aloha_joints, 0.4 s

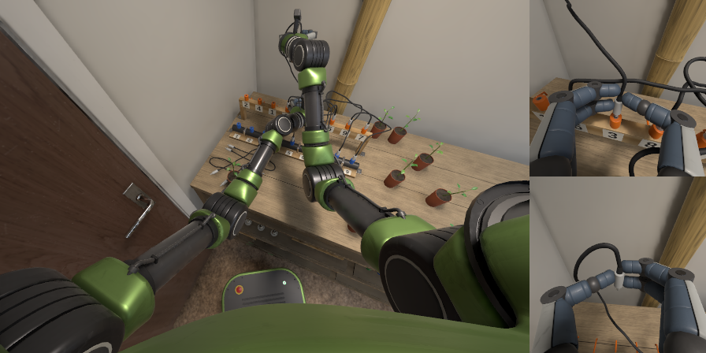R joints -2 41 93 15 -59 82, 855 -237 1252, 88 -43 -21, -42 -90 11, 5, tips 0 -11 128, 12 11 130, -12 12 130. L joints -34 38 60 55 -32 44, 764 -263 1045, 91 -33 -24, -34 -94 0, 5, tips 0 13 130, 12 -5 131, -12 -11 131. Torso joints 618. Base. Camera 103 -11 1608, 50 -7 -86, -13 -99 0
[-0.601, 0.669, 1.044, 0.955, -0.561, 0.760, 0.04, 0.000, 0.013, 0.130, 0.012, -0.005, 0.131, -0.012, -0.011, 0.131, -0.033, 0.709, 1.628, 0.255, -1.023, 1.431, 0.04, 0.000, -0.011, 0.128, 0.012, 0.011, 0.130, -0.012, 0.012, 0.130, 0.618, 0.000, 0.000, 0.000]

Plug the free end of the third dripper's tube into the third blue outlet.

[-0.601, 0.669, 1.044, 0.954, -0.560, 0.760, 0.00, 0.000, 0.003, 0.123, 0.012, 0.003, 0.126, -0.012, -0.003, 0.127, -0.033, 0.709, 1.628, 0.255, -1.023, 1.432, 0.00, 0.000, -0.001, 0.122, 0.012, 0.003, 0.126, -0.012, 0.003, 0.126, 0.618, 0.000, 0.000, 0.000]
